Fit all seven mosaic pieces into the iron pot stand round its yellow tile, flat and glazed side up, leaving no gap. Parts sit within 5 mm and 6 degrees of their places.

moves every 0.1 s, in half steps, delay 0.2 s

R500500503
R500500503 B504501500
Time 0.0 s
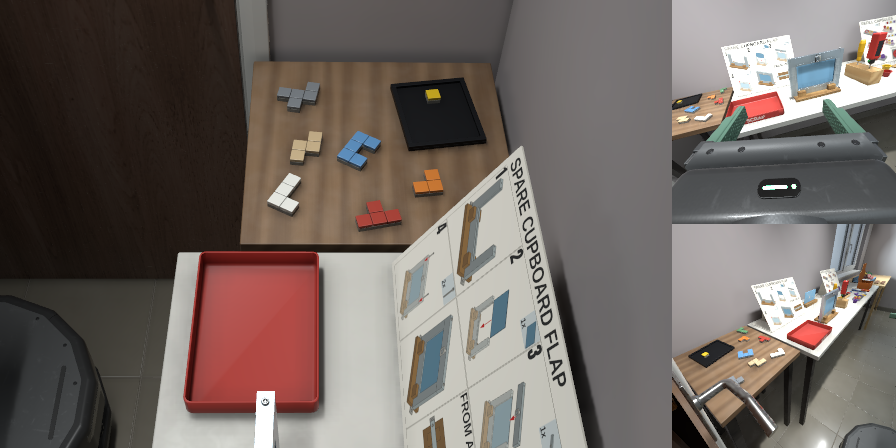C551 R392704387597512480479505402110e331603407

B513505500
B525510500
B537515500
B547518499
B554521499
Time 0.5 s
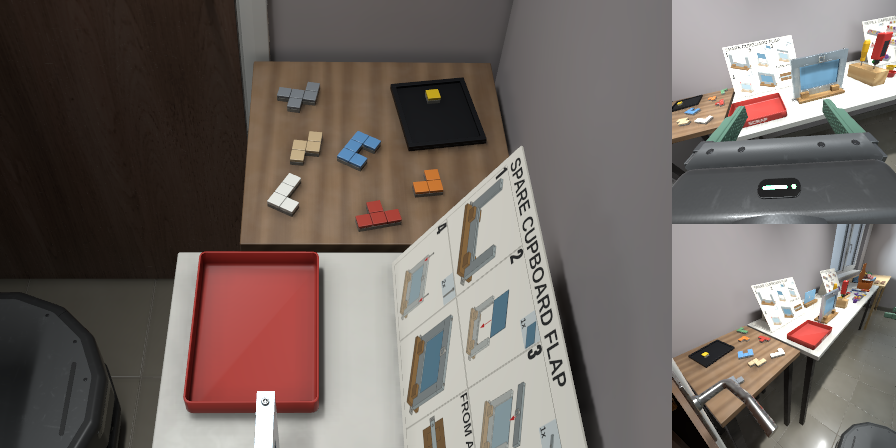C551 R401704391597512480479506402110e341603411

B558522500
B559522500
B557522499
B552520499
B544517500
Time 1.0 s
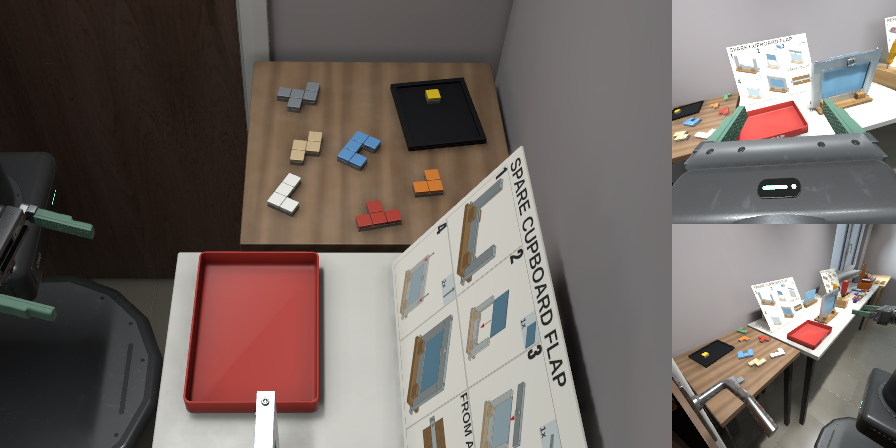C551 R428704402597512479479506402110e364603420

B533513500
B521508500
B509503500
hold
hold
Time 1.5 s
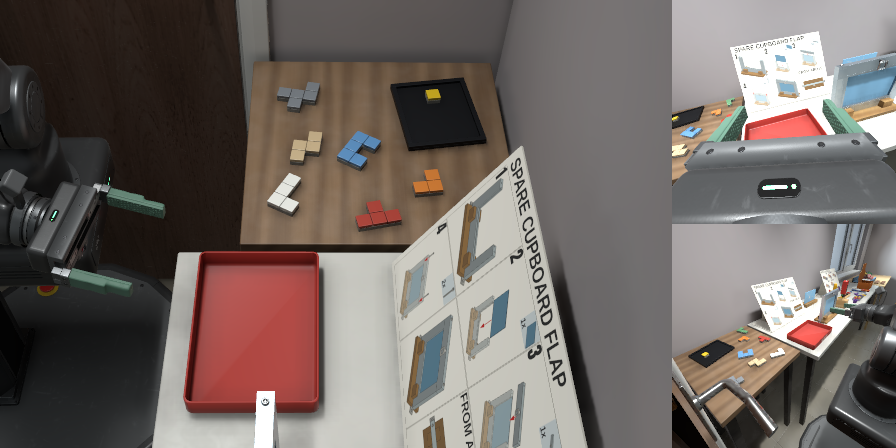C551 R447704409597512479479505402110e385603429

hold
hold
R508500510492494504460
R516500523484484509460
R529502539474472513460
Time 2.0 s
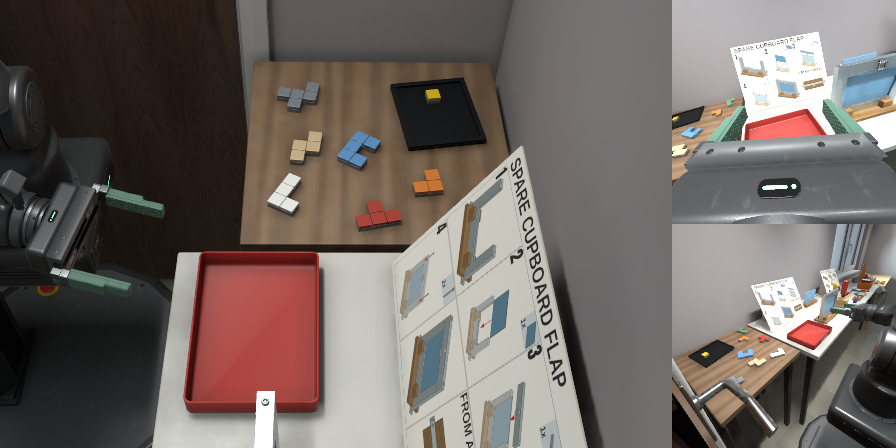C551 R446704410597512481480503402110e386603430

R538504554461462517500
R546506564452452520460
R550508572446446518464
R552512573444444514500
R550514572442442510500
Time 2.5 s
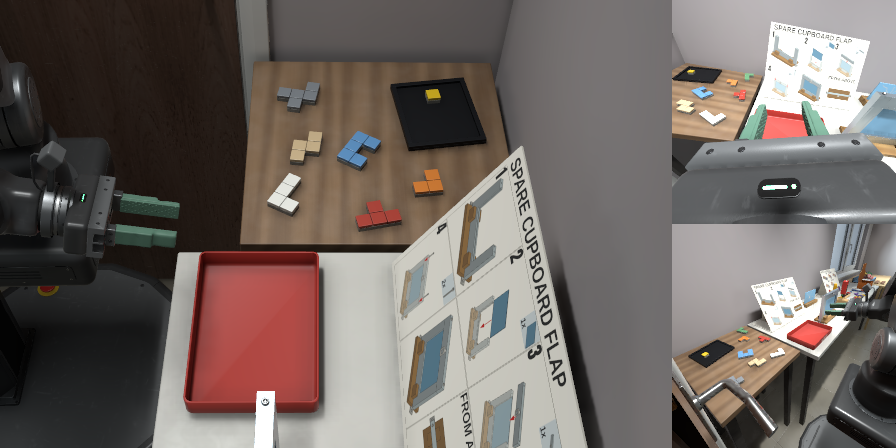C551 R457706424596525510518467407034e393599441

R550516572442442506500
R550518572442440503500
R549522569444440500500
R548522568445440495500
R548524568445440491500
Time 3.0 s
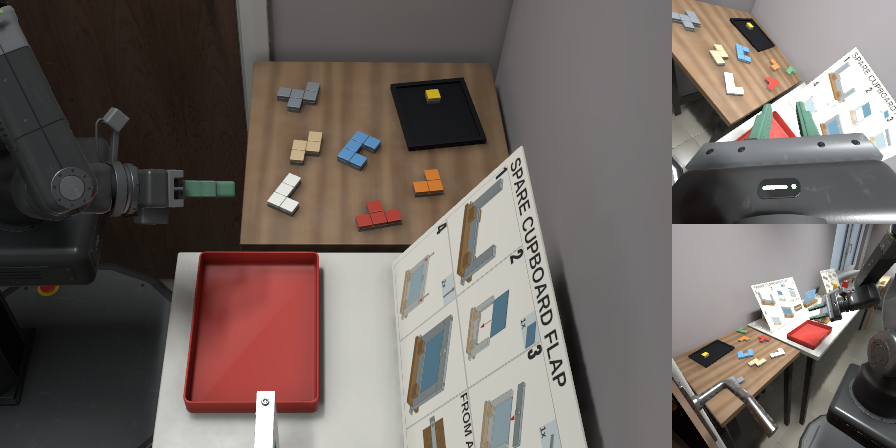C551 R469710441582542538557433452034e399598449

R548526568448438488500
R548528568449438486500
R546530567448438483500
R545530568451438480500
R546532567454436478500
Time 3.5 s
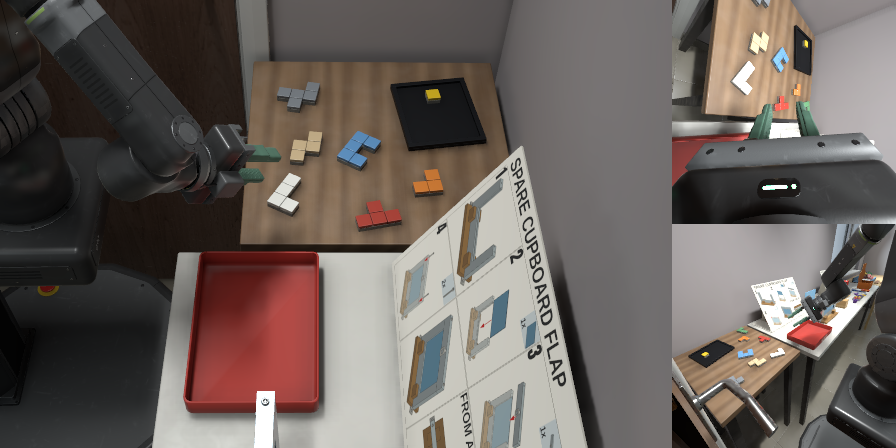C551 R482717458561559554556420524034e410599454

R545534565456436476500
R545536565455436473500
R545536565457436470500
R546538564460436470500
R544540563460436470500
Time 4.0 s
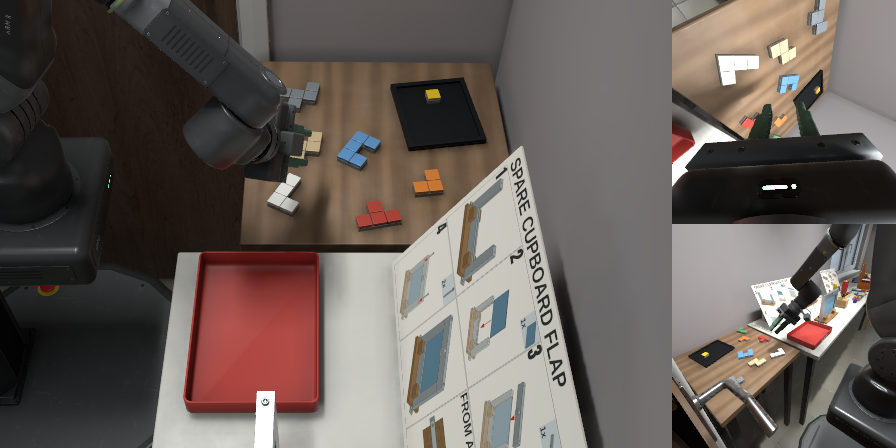C551 R496728478541572556500439579034e427604462

R543540564461434468500
R543540564465434466500
R542542561468436465500
R540540558470440467500
R535536551475446470500
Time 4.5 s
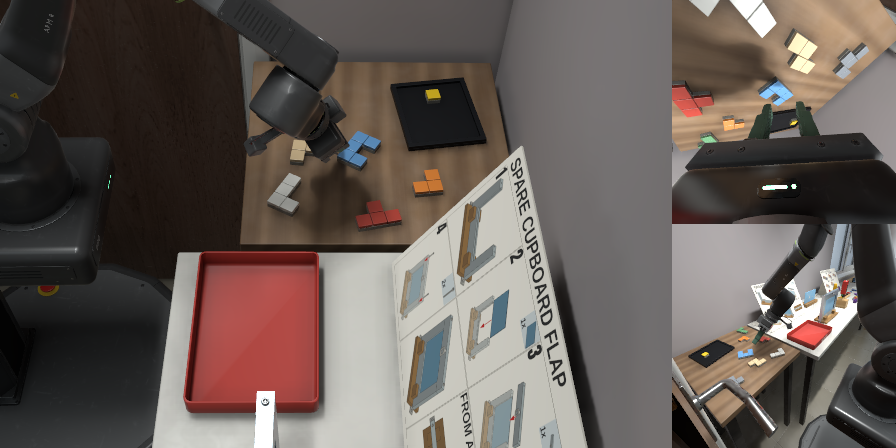C551 R508739495531580551438476574034e441612473

R525526537482460477500
R516516523489476485500
R505506511494488491500
R500502503
hold
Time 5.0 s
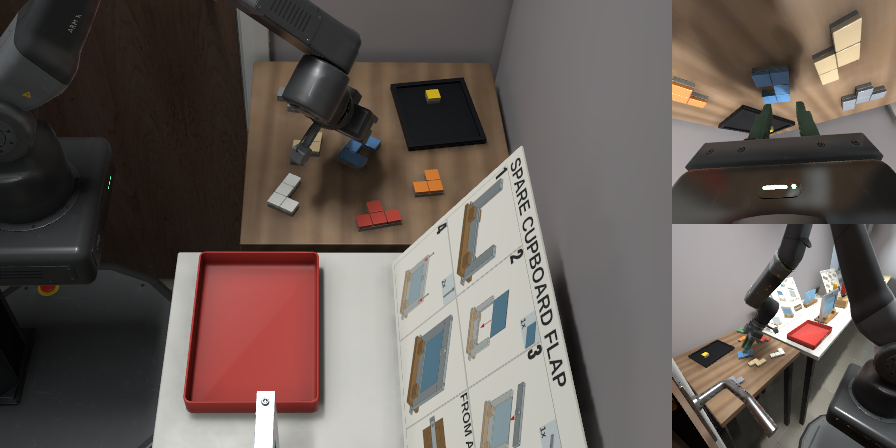C551 R515746504529583549415499552034e448617479

hold
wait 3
R497496498
hold
hold
hold
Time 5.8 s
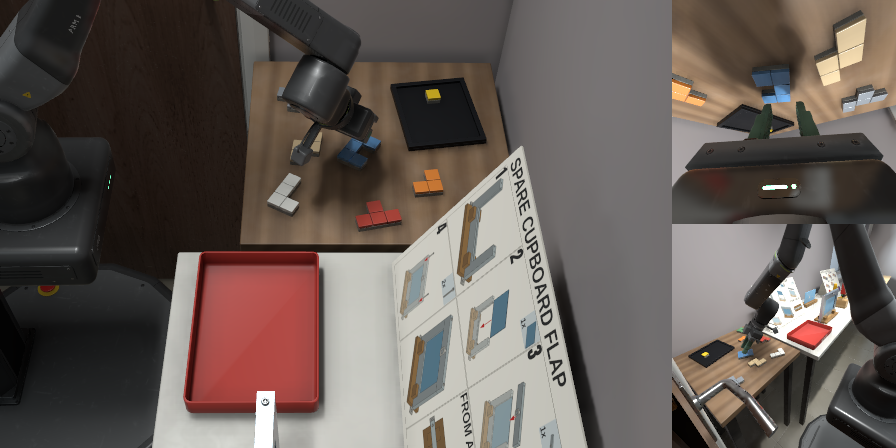C551 R515746504529582548415500552034e448617479

R498514499
R498526499
R498528499
R497522500
R497516500
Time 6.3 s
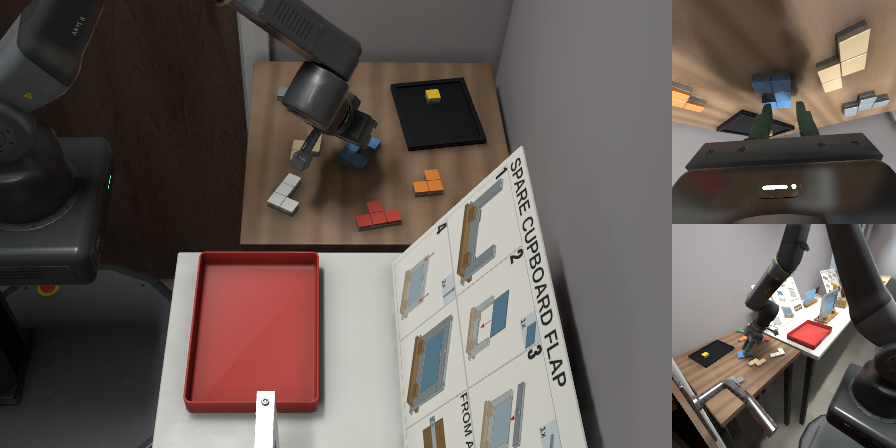C551 R515749503529582548415500552034e450618479

R500512500
hold
hold
R497498500500500500466
hold
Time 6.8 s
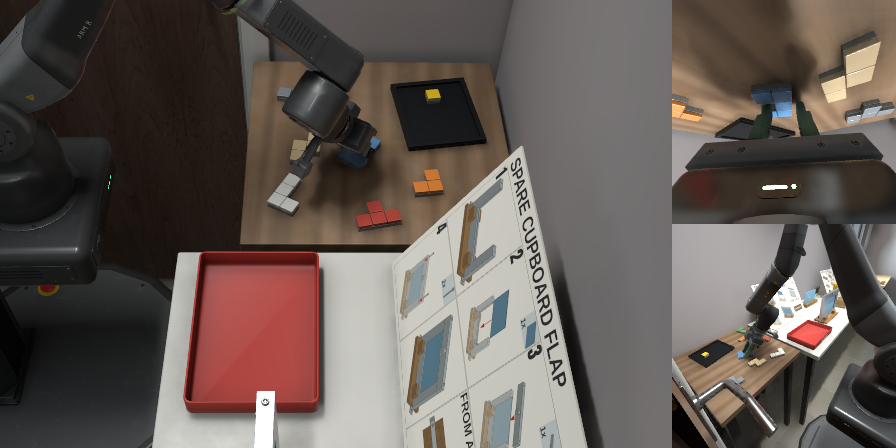C551 R515753503529582548415500552034e453621479

hold
hold
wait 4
R498484499
R502470501500498500500
R519458508500484500500
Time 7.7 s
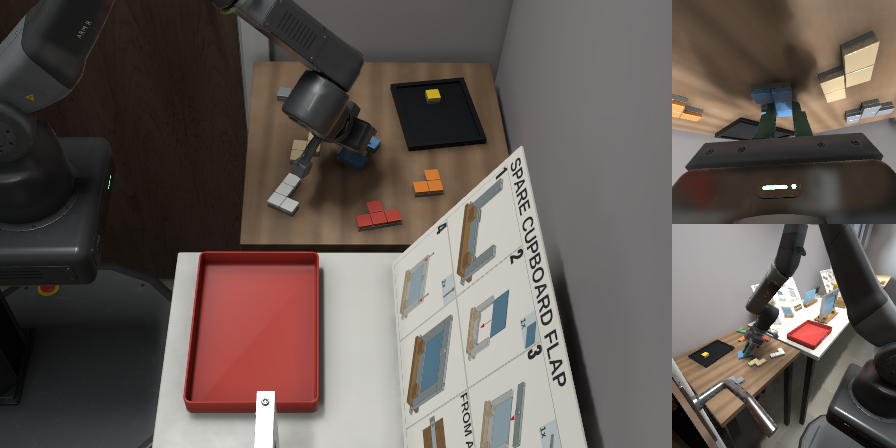C551 R515753503529582548415500552023e453621479

R541458519500468500500
R563464529500454500500
R575474536501442498500
R580490536501440498500
R573508532500444500500
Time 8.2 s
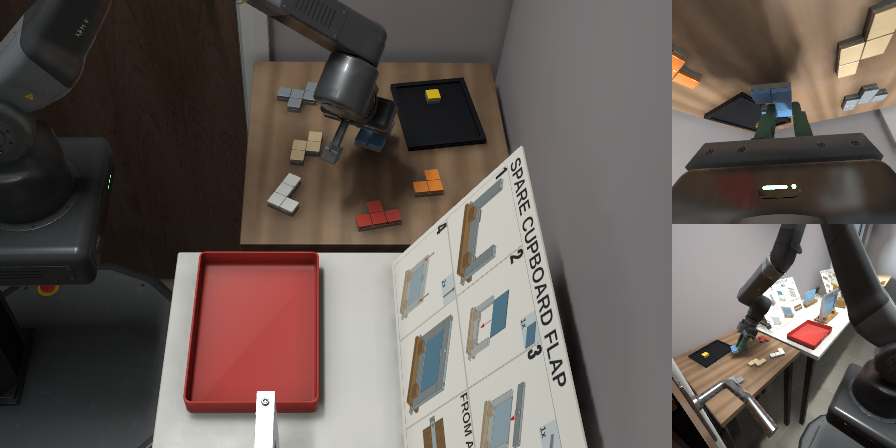C551 R523744507518583553406500533023e454621480

R558514526500456500500
R541512519501468498500
R520506509501484498500
hold
hold
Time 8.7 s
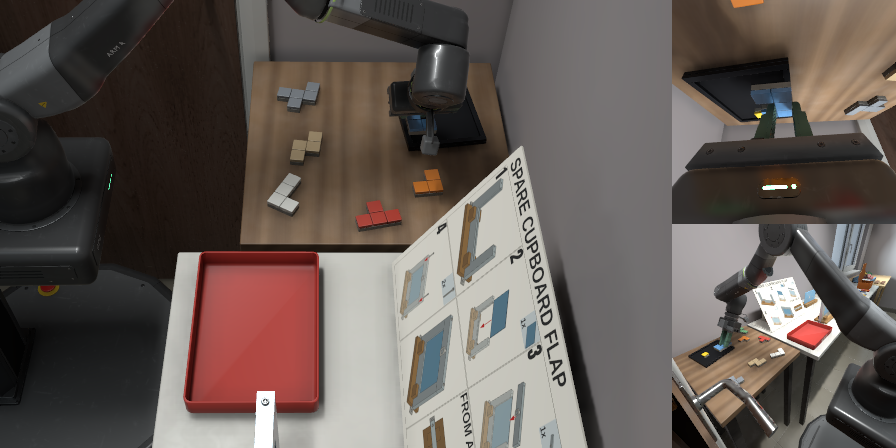C551 R540745515493583556401499488023e469639484

hold
R502502501501500498500
R502506501
R500510500500498500500
R498512499
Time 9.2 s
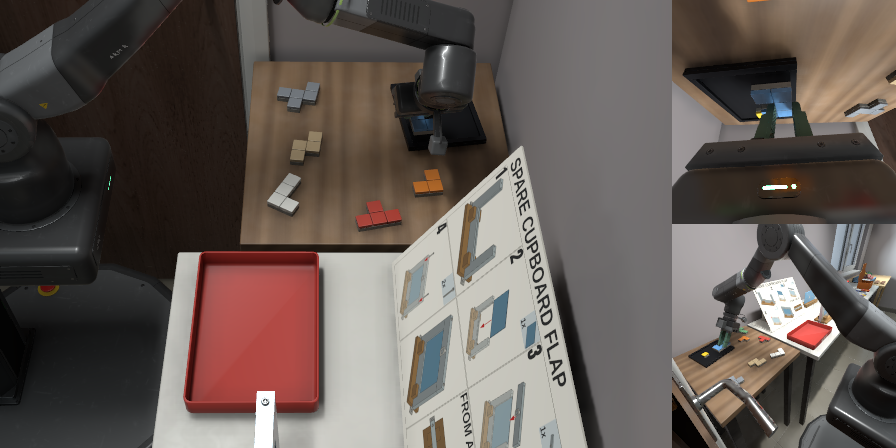C551 R541746515492582556401500486023e471641484

R498514499
R498514499
R498510499
R498506499
R498504499
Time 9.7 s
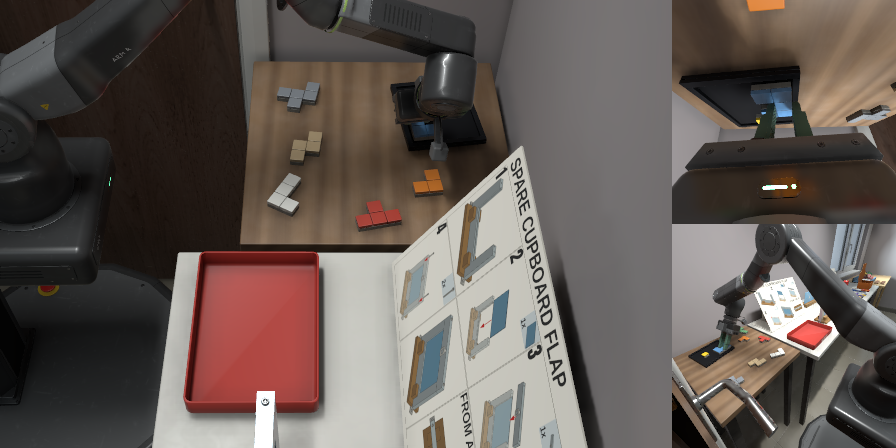C551 R541749515491582556401500485023e472643484

R497502498
hold
hold
hold
R497500500500500500510
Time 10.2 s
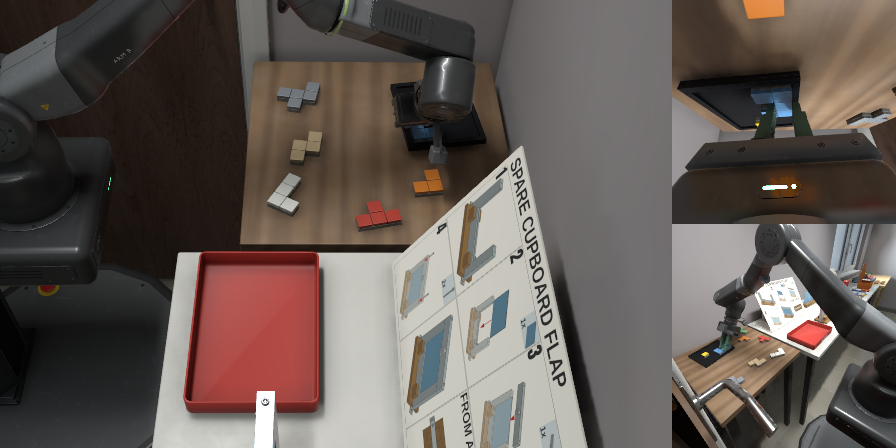C551 R541751515491582556401500485023e473644484

R497500500500500500506
hold
hold
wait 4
R500484500
R497470498
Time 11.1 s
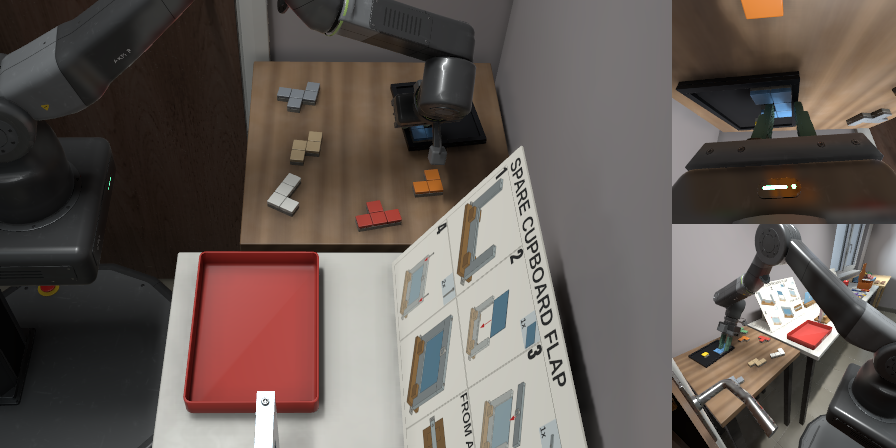C551 R541751515491582556401500485029e473644484

R476464493500504500500
R450468487500508500529
R422476479500512500500
R401486474500516500500
R389494471500518500500
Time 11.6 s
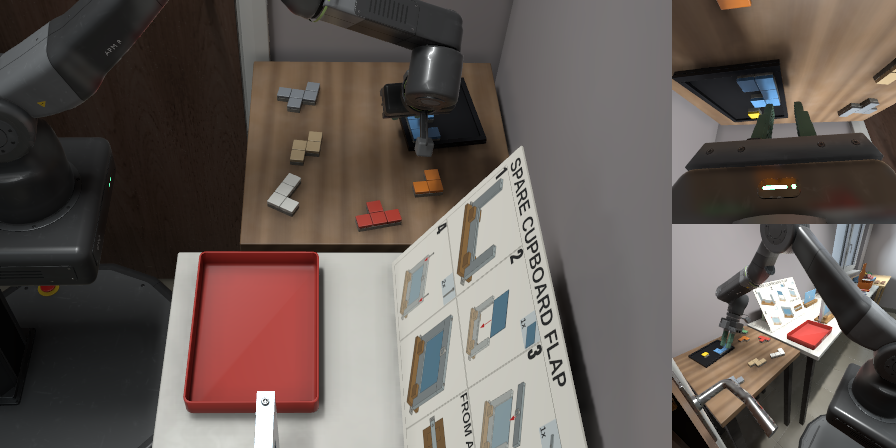C551 R534744513494582556401500489029e468637483

R384500470500518500500
R385506469500518500500
R390512472499518502500
R411512477499514502500
R438512484500510500500
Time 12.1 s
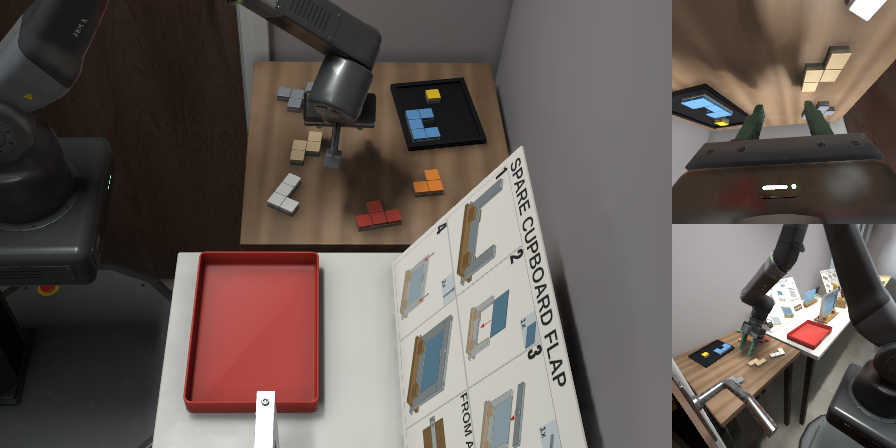C551 R505744506504582557400501506058e451619479

R467506491
hold
hold
hold
hold
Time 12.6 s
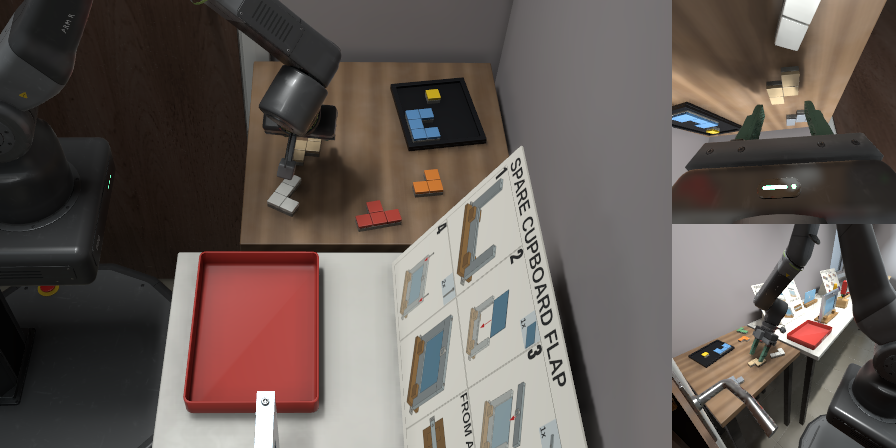C551 R494746503507582556401500512058e445615476

R498510499
R498522499
R497526500
R499524502
R498520499
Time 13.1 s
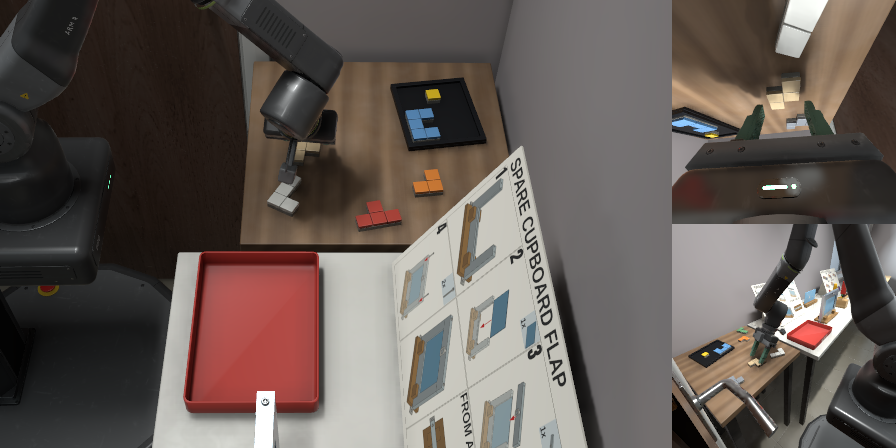C551 R494750503507582556401500512058e449617477

R498514499
hold
hold
R500498500497500500460
R500498500499500502460
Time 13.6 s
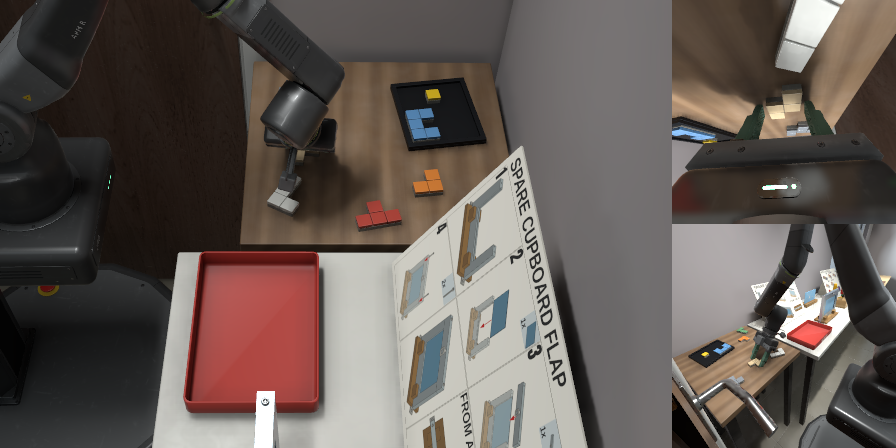C551 R494753503507582556401500512058e451619477

R497498500500500500460
R498500499
hold
R498500499500500500460
R498500499500500500490
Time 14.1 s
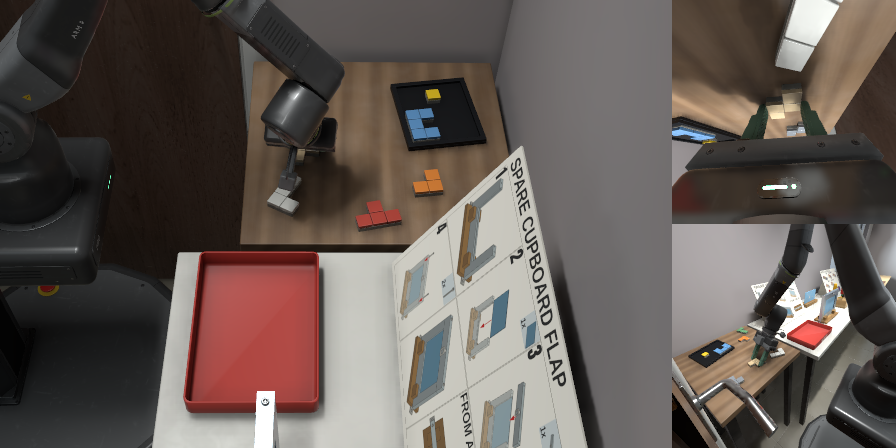C551 R494753503507583556401500512047e451619477

R497500500500500500490
R497500500500500500490
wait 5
R498484499
R502470501
R514460508500498500500
R533458516500496500500
R559462524500492500500
R582470533501490498500
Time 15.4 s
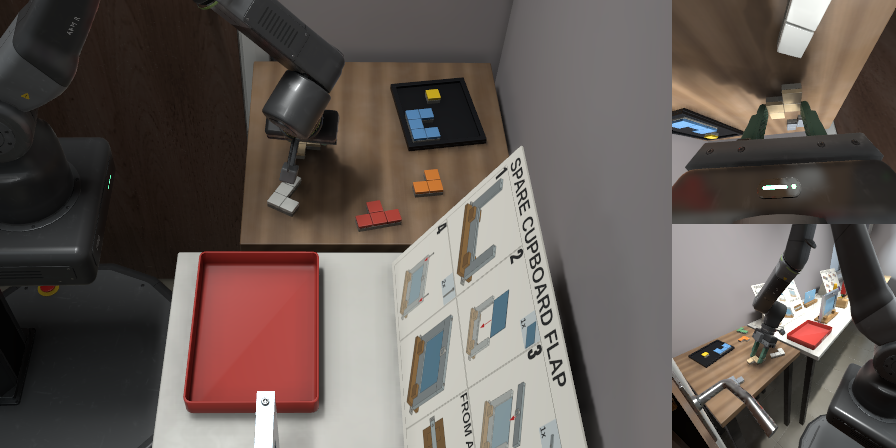C551 R495748503506583556401500512047e448616477

R596484540501488498500
R601494544501486498500
R603498545500486500500
R604498543500488500500
R604498543501488498500
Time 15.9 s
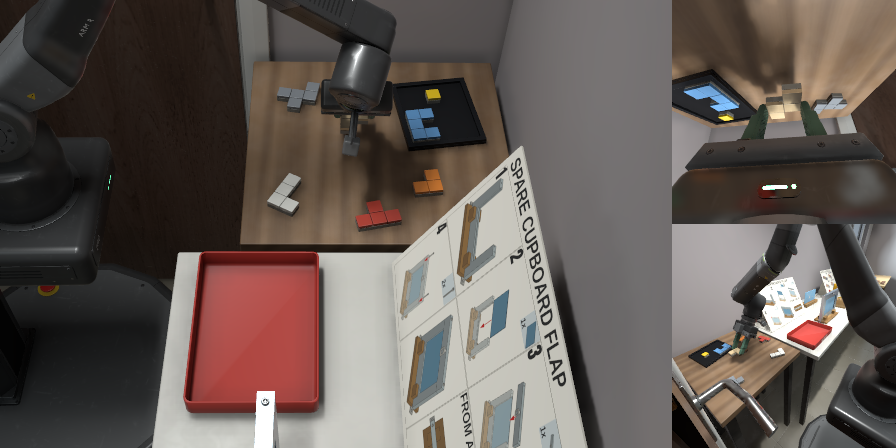C551 R520742514500583556400500500047e458626484

R601500544501488498500
R596506540501488498500
R585512535501490498500
R562514526501492498500
R541512519
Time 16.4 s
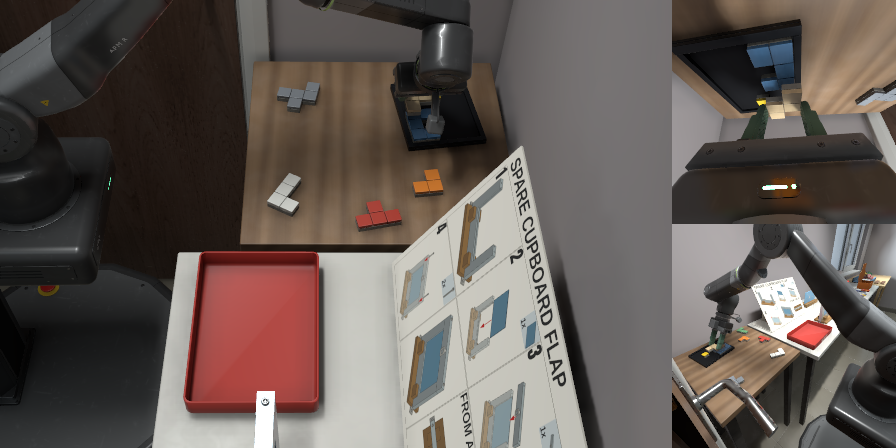C551 R545743524493583555401499489047e470642489

R519506508501498498500
R504502501
hold
hold
R498502499
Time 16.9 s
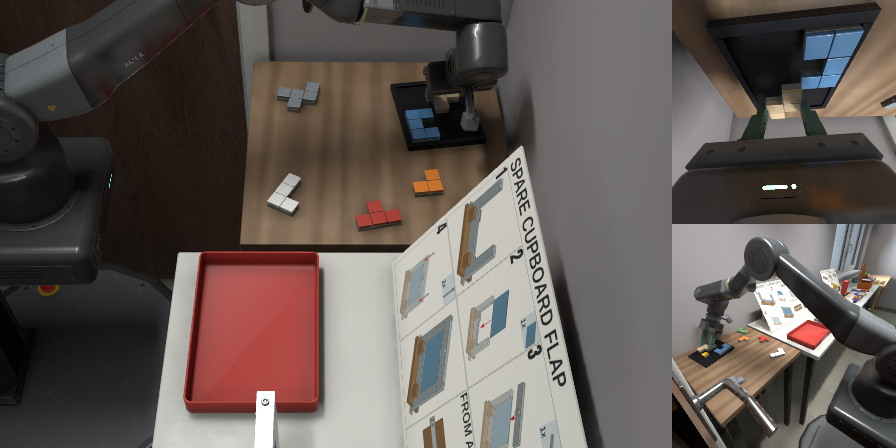C551 R555746529491583556401500485047e477653491

R497508500
R497512500
R498512499
R498512499
R498512499
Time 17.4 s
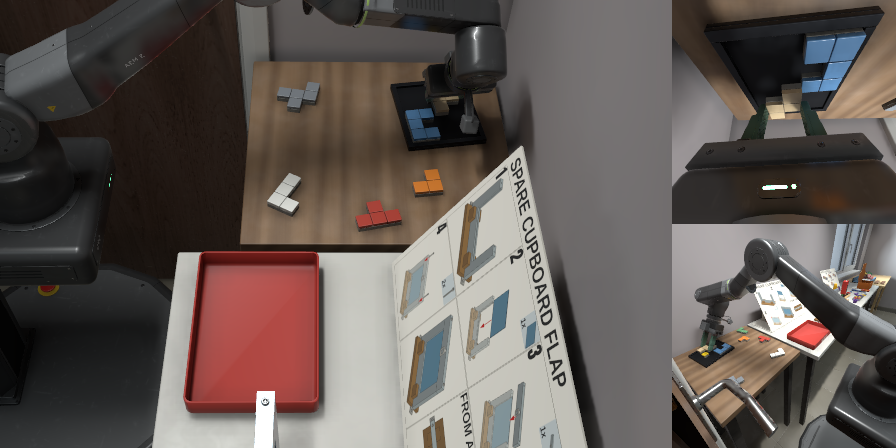C551 R555748529491583556401500485047e477654492

R497510500
R497508500
hold
R496500499
hold
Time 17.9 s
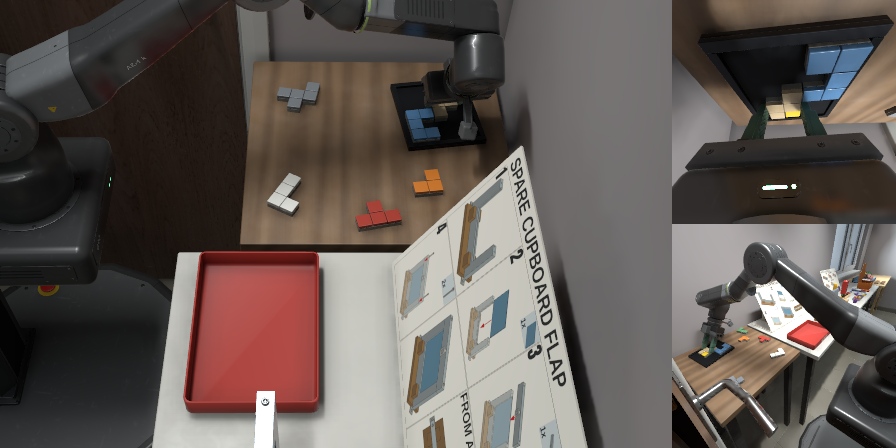C551 R555751529491583556401500485047e478655492

R498500499
hold
hold
R498500499500502500510
R498500499500502500506
R497500500500500500500
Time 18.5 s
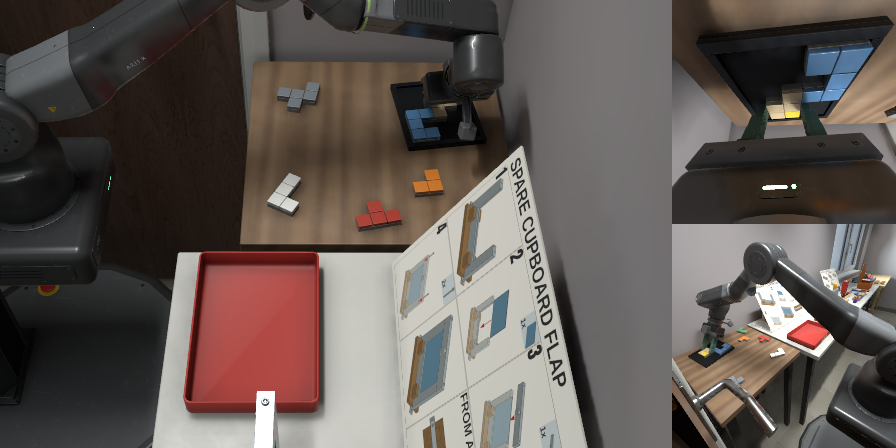C551 R554751529492583556401500485047e478655492

hold
hold
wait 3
R498484499
R498470496500502500500
R495464487496510499500
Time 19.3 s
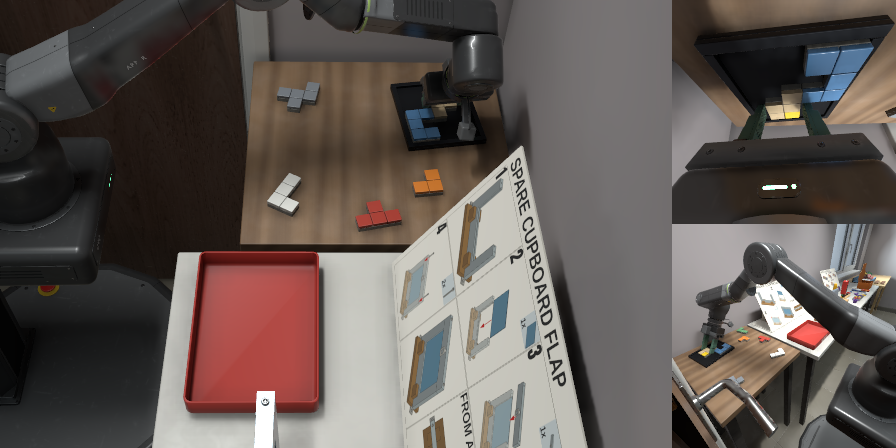C551 R554751529492583556401500485053e478655492

R492468473491524499481
R486474454484542499500
R480484435477560501500
R477492421474570506500
R476498415471576509500
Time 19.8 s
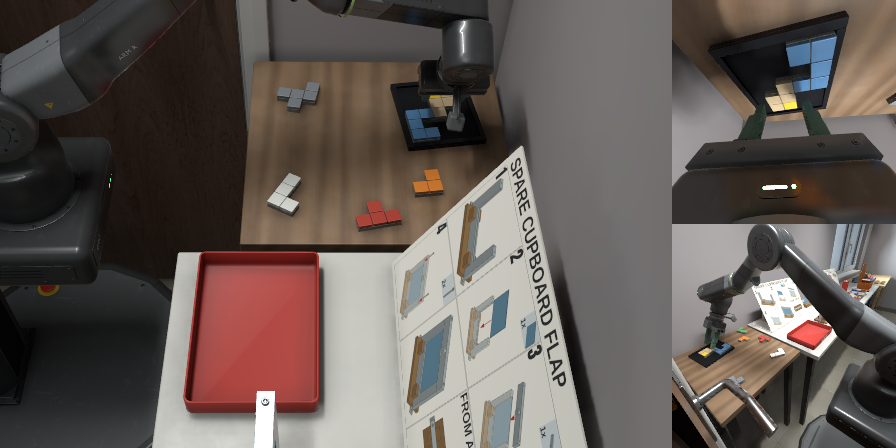C551 R553744523501586551400500503053e472644490

R478500413471580514500
R476498415474580516500
R476500412478580521500
R476500412481578523500
R476510415483576525500
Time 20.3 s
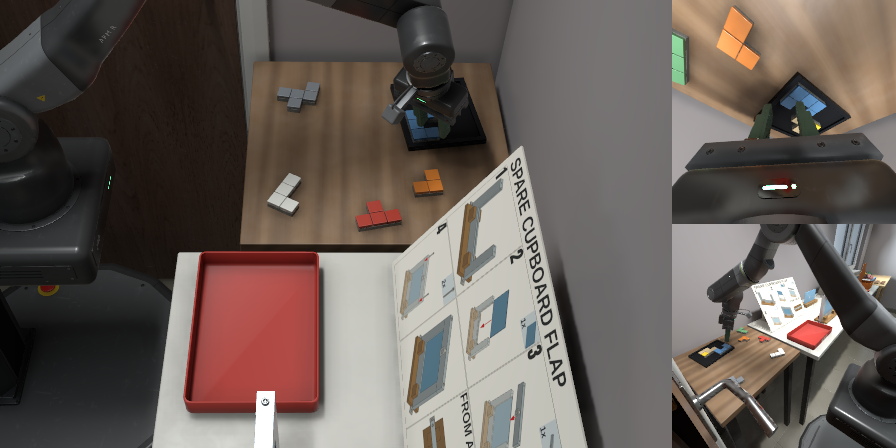C551 R547743502517596521425499566034e462631489

R478516423487570525500
R484520440491554520500
R489516460495534514500
R494508481498518506500
hold
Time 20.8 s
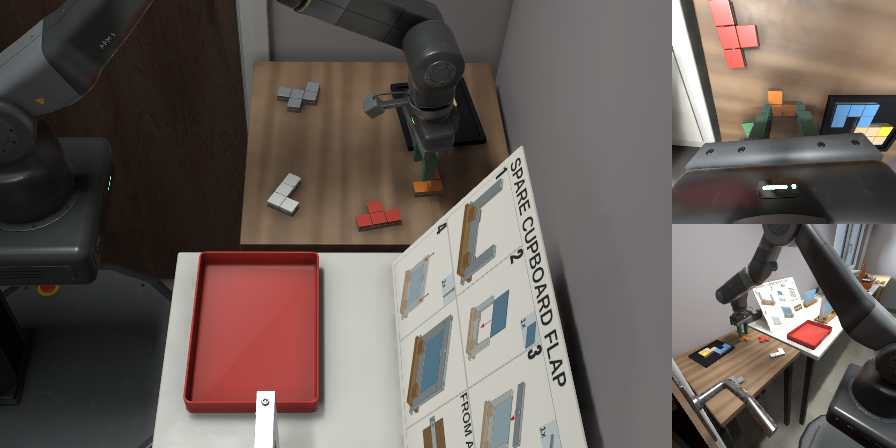C551 R542746481503600501480500598034e465633485

hold
R497500500
hold
R500510500
R500520500
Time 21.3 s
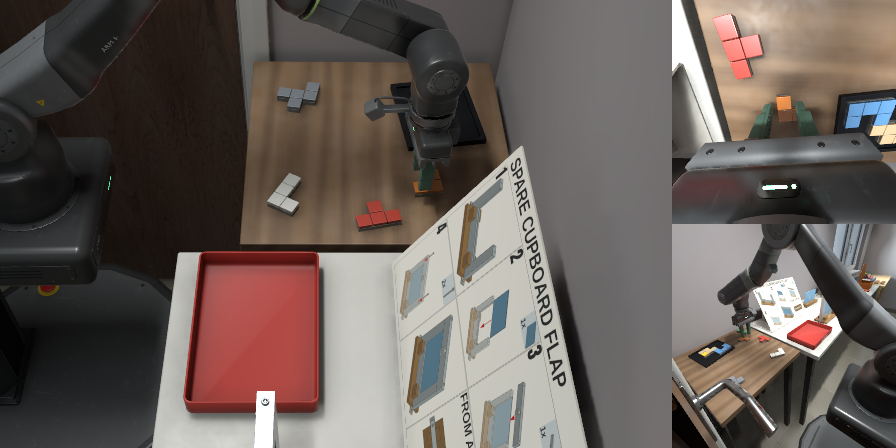C551 R541748479500600500488500599034e466634484

R500524500
R500520500
R500516500
R498512499
hold
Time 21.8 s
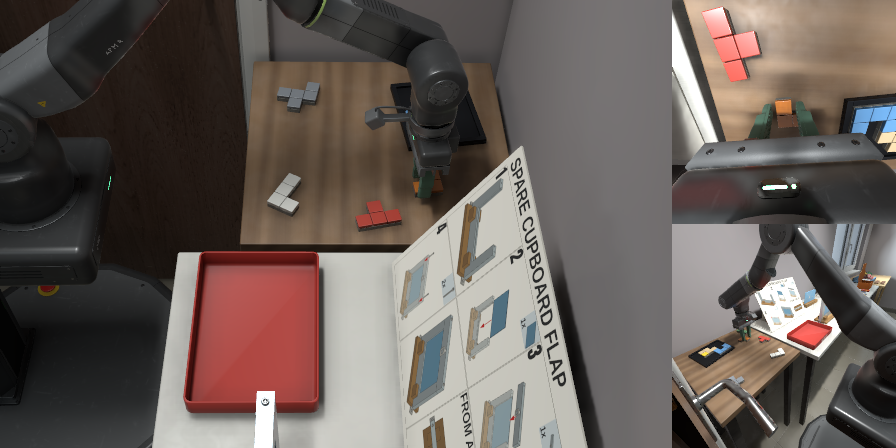C551 R542753479500600500488500599034e468638484

hold
R497498500500500500466
hold
hold
hold
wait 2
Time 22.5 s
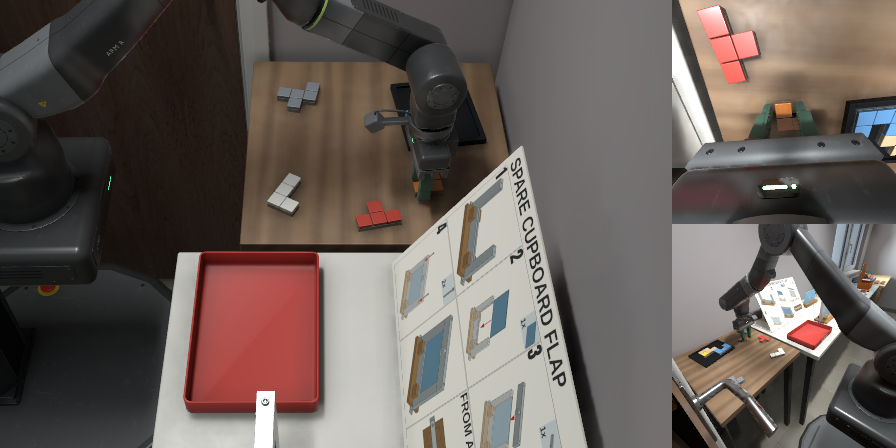C551 R541754479500600500488500599030e469638484

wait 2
R500484500
R499468502500502500500
R497458518500514500500
R495458538500530500500
R496464565500554500500
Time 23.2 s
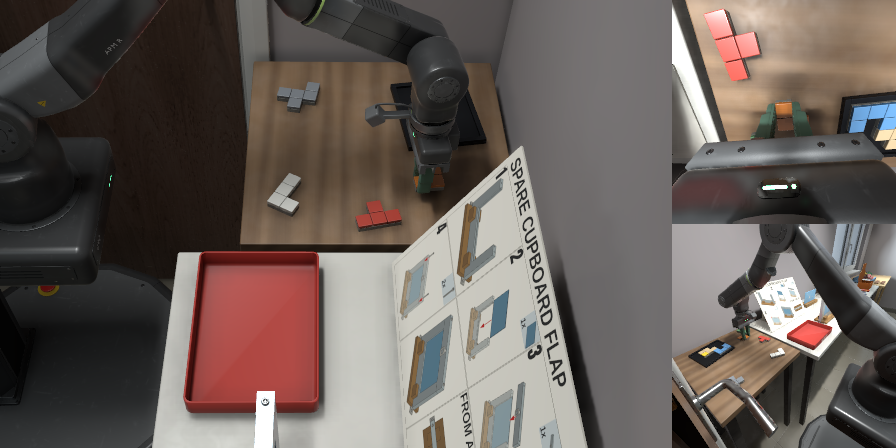C551 R541749480500600500492500600022e466635485

R495470587500574500500
R493484600500584500500
R493494605500588500500
R493500605502588501500
R494500603503588500500
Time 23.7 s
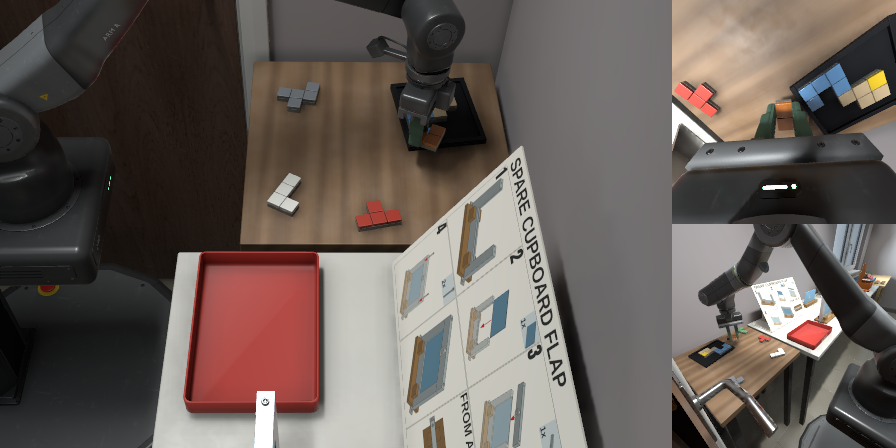C551 R540743500500600499547501588022e463633493

R493504600501588498500
R492512595501582498500
R494516574500564500500
R496512551502544501500
R497506525503524500500
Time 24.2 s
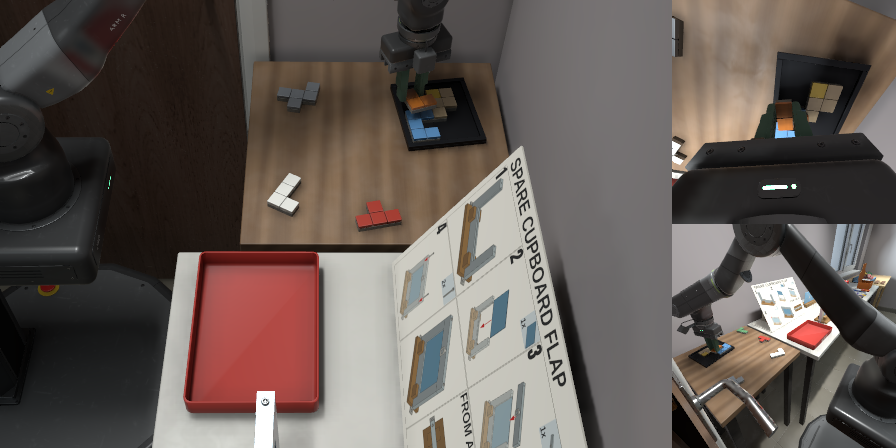C551 R539745527500600500595500530022e462638507

R498500506501508498500
hold
hold
R498502499
R500508497
R500512497498500499500
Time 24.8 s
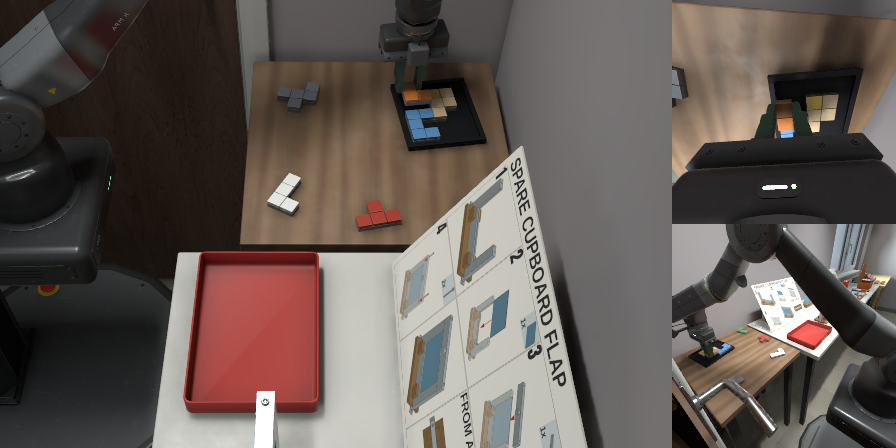C551 R539747532500600500599500515022e462640511

R498512496
R497514498
R498514499
R498510499
R500506497
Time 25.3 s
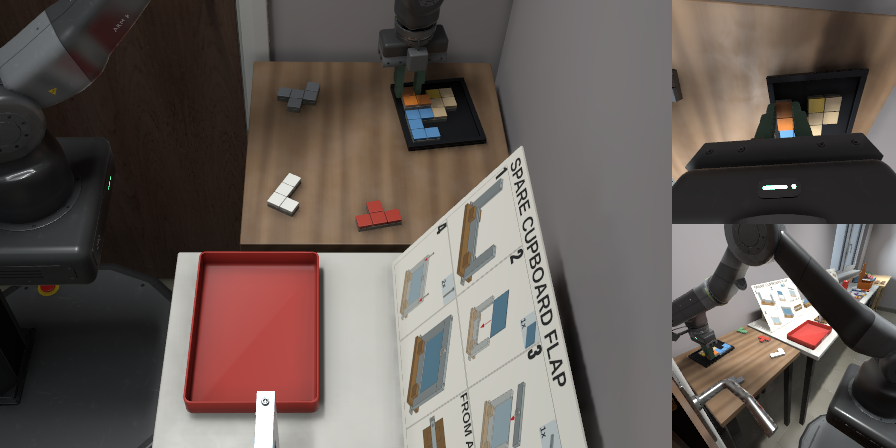C551 R539750532500600500599500515022e463642511

R498504496
hold
hold
hold
R498500496
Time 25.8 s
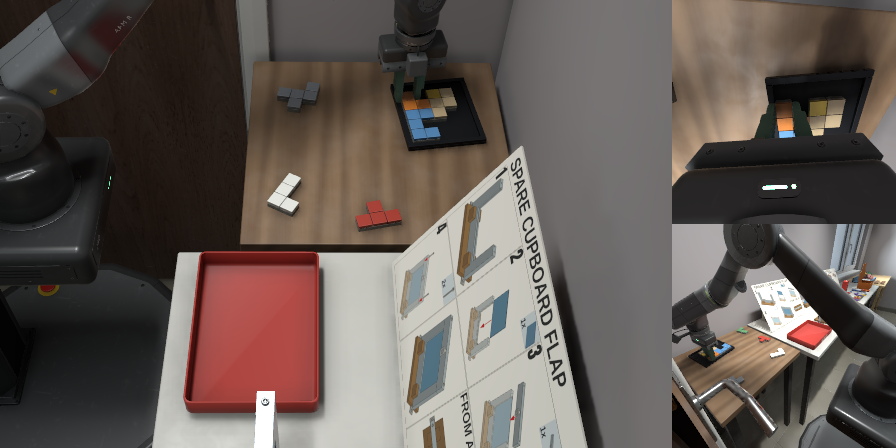C551 R539752531500600500599500515022e463643512

hold
R498500496500500500510
R500500497500500500507
hold
hold
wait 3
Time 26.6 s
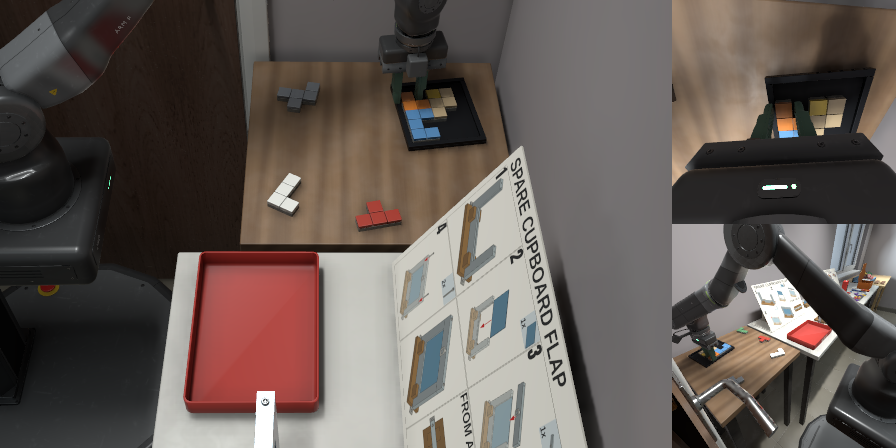C551 R539753531500600500599500515029e464643512

hold
R498484499
R498470496
R494464481
R489468460500500500540
R484476432500498500540
R478486406502498501540
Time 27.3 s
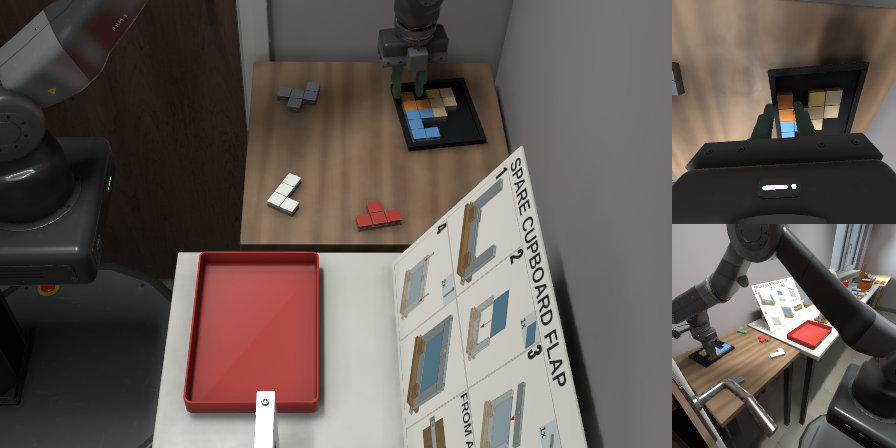C551 R538747529500600499599500515029e462640510

R473494388502498501540
R472496383500496500540
R471498382
R472498380500496500500
R472498380
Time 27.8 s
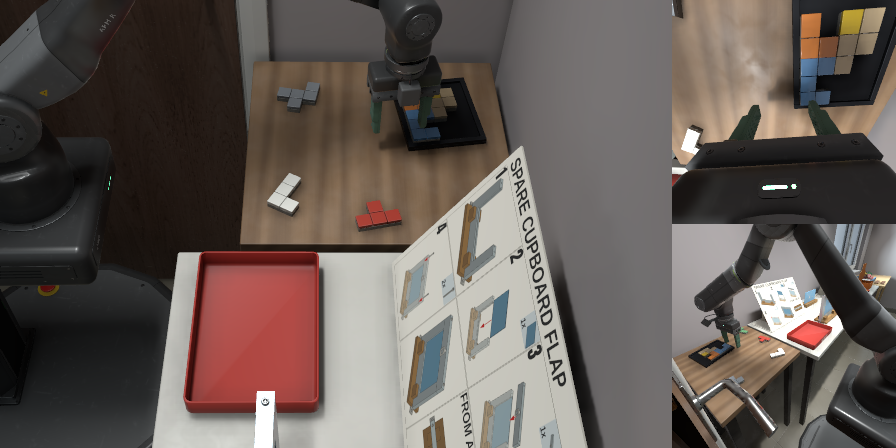C551 R532745502500600500598500518069e459630497

R472500383498498499500
R473506388497496500500
R476510398
R482512421500498500500
R487510449
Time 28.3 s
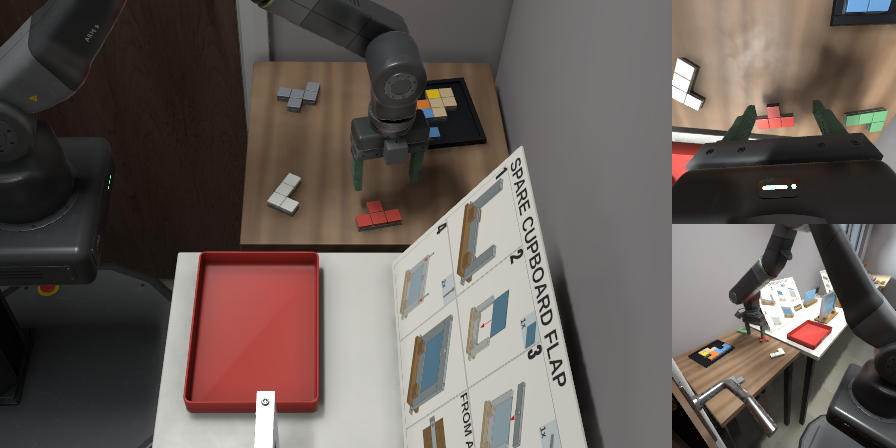C551 R525746469500600500598500521081e457624478

R491506474
hold
hold
hold
hold
